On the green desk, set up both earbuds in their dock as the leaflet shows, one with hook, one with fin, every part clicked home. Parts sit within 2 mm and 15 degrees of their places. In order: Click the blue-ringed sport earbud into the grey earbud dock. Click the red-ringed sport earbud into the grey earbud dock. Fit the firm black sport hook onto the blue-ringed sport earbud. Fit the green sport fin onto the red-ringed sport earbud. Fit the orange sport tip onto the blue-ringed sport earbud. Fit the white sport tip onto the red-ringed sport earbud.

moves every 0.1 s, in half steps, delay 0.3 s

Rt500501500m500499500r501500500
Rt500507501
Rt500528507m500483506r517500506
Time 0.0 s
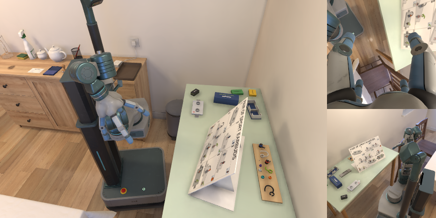C541 R454640393537593498527487405161t500407658i593500658m500593658r407500658e424606450

Rt500530506m500483505r517500505
Rt500531504m500483505r517500505
Rt500531500m500483504r517500504
Rt500530497m500482503r518500503
Rt500524495m500482502r518500502
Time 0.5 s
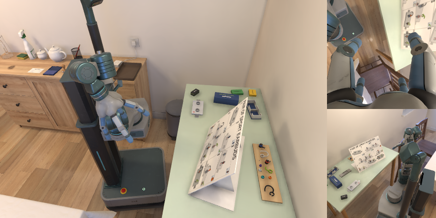C541 R454640393537593498527487405134t500429663i593500658m500582662r418500662e424606450

Rt500516494m500482501r518500501
Rm500482500r518500500
Rm500484499r518500499
Rm500488499r517500499
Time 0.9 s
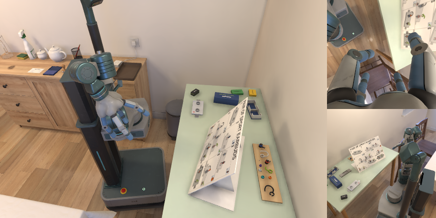C541 R454640393537593498527487405078t500466661i593500658m500562665r438500665e424606450

Rm500491498r517500497
Rm500493498r517500497
R500498500m500494498r517500496
R500490500m500495498r516500495e500490500
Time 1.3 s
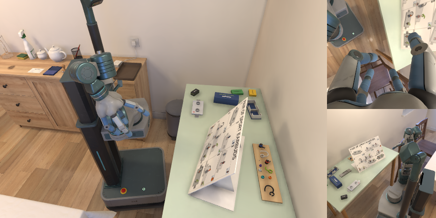C541 R454640393537593498527487405051t500473657i593500658m500543665r458500665e424606450

R500474500m500495498r516500494e500472500
R500458500m500495498r516500493e500458500
R500446500m500495498r515500493e498454501
R500444500m500495497r515500492e498456501
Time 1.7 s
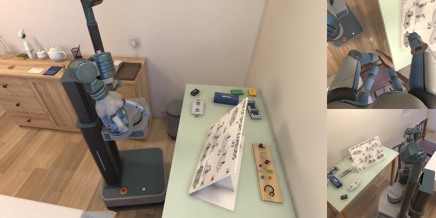C541 R454639393537593498527487405044t500473657i593500658m500536663r478500661e424605450

R501452502m500496497r514500491e498458501
R501458502m500496497r514500490e500458500
R500462500r513500490e500458500
R500470500r513500489e503458498
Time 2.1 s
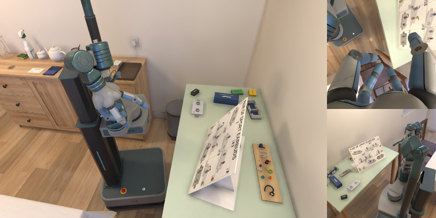C541 R454629393537593498527487405038t500473657i593500658m500530660r496500653e424596451

R500486500r511500489e502474499
Rr508500491
Rr505500493
Rr504500494
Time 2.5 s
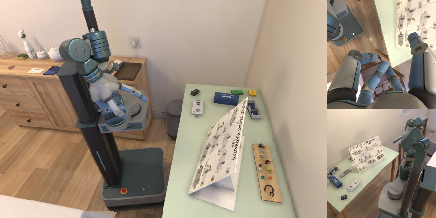C541 R454621393537593498527487405034t500473657i593500658m500527658r512500642e424588451

Rr503500494
Rr502500494
Rr502500495 B500500498
Rr501500495 B500500491
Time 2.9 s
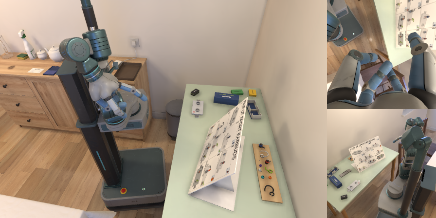C541 R454620393537593498527487405034t500473657i593500658m500526657r520500632e424587450

Rr501500495 B500500481
Rr501500495 B500500471
Rr501500494 B500500462
Rr501500494 B500500454
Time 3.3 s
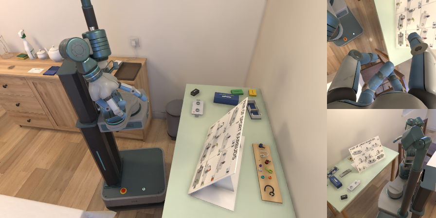C541 R453620392537593497526487404034t500473657i593500658m500526657r522500626e424587450

Rr501500494 B500500447
Rr501500494 B500500440
R497500500r501500494 B500500434
Rr500500494 B500500429
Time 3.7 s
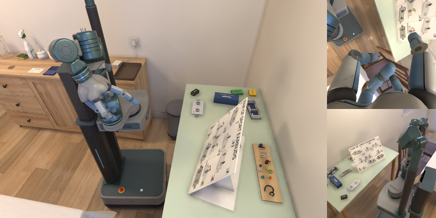C541 R444620390536593493516487402034t500473657i593500658m500526657r524500619e421587450

Rr500500495 B500500425
Rr500500495 B500500421
Rr500500494 B500500419
Rr500500494 B500500419
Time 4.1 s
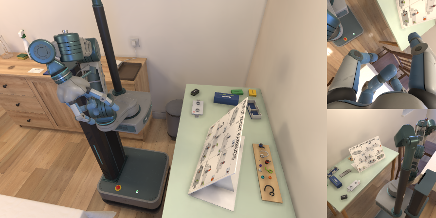C541 R425620387534593486496487401034t500473657i593500658m500526657r525500612e415586451

Rr500500494 B500500420
Rr499500495 B500500422
Rr499500495 B500500425
B500500429
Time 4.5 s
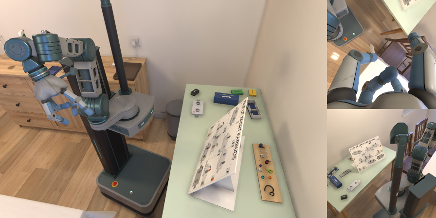C541 R403620389530593478472487405034t500473657i593500658m500526657r524500605e409586454

B500500433
B500500440
B500500447
B500500455
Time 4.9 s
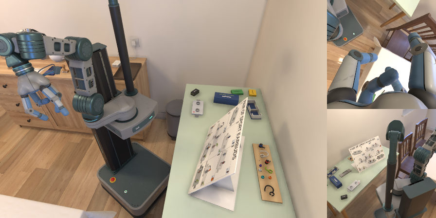C541 R383620396524593472451487414034t500473657i593500658m500526657r524500599e404586458

B500500463
R502500498 B500500473
B500500482
B500500492
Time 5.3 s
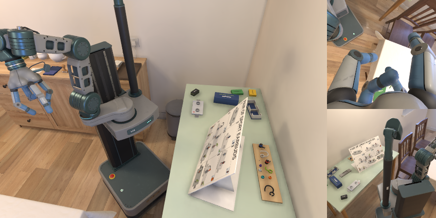C541 R370620404519593468438487423034t500473657i593500658m500526657r524500599e400586461

B506500498
B519500501
R504500496 B534500501
B545500501
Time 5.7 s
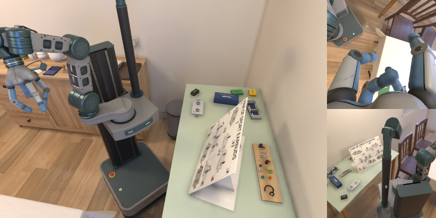C541 R366620407518593467433487427034t500473657i593500658m500526657r524500599e400586463

B551500500
B550500500
B542500500
B529500500
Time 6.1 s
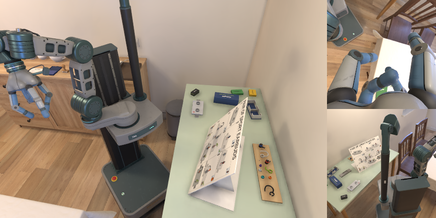C541 R374620396518593467433487427034t500473657i593500658m500526657r524500599e407587452

B514500500
B504500505
B502500515
B504500528
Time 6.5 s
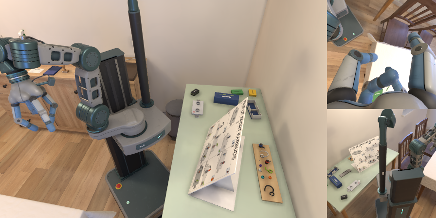C541 R384620380517593468433487427034t500473657i593500658m500526657r524500599e417587437

R504500496 B506500540
B508500549
B510501558
B511501565
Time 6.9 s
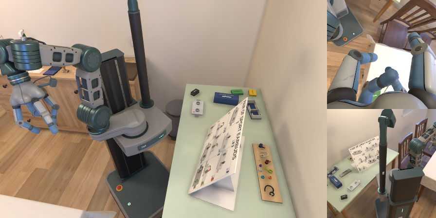C541 R388620377519593468436487424034t500473657i593500658m500526657r524500599e419587434

R502500498 B512501570
B513501573
B514501576
B514501577
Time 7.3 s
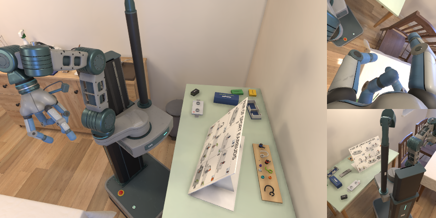C541 R404620366524593472450487414034t500473657i593500658m500526657r524500599e425587428

B514501576
B513501572
B512501567
B510501560
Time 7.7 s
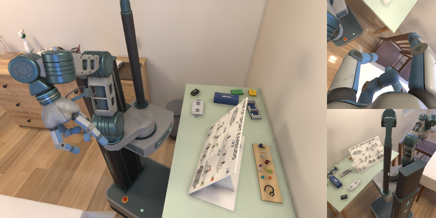C541 R429620355530593478471487405034t500473657i593500658m500526657r524500599e435587420

B509501551
B507501541
B506500531
R497500500 B504500520
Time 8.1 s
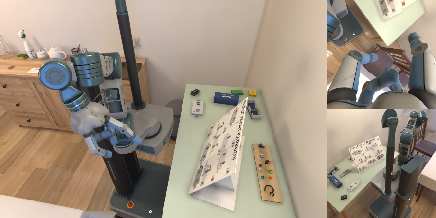C541 R453620351534593485491487401034t500473657i593500658m500526657r524500599e445587415

hold
hold
R497498500
hold
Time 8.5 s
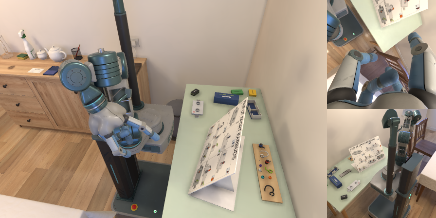C541 R464620350535593488502487401034t500473657i593500658m500526657r524500599e450587414

hold
hold
R503500500
R508504497501502501500
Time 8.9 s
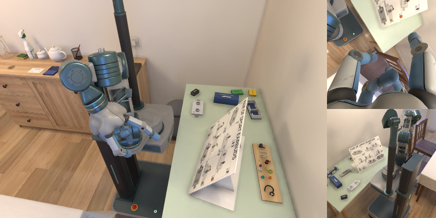C541 R464620350535593488501487401034t500473657i593500658m500526657r524500599e450587414

R518508492503502506500
R529512489503504508500
R539516487505506510500
R552518485505508512500
R563520481504508514500
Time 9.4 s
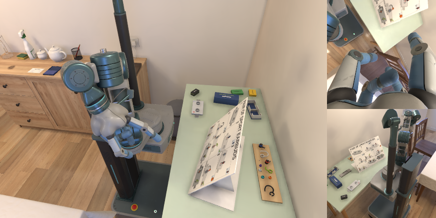C541 R466621349533594489501488401034t500473657i593500658m500526657r524500599e451587413

R575522479499510516500
R588522480497512516500
R601520484492512515500
R614518487486512512500e545502492
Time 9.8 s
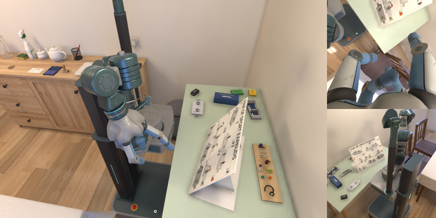C541 R476625346525596491496491400034t500474657i593500658m500526657r524500599e455587410

R628514492482512508500e547502496
R643510503479512502500e547502496
R655506516476512497500e547500499
R666502531474510490500e547502505
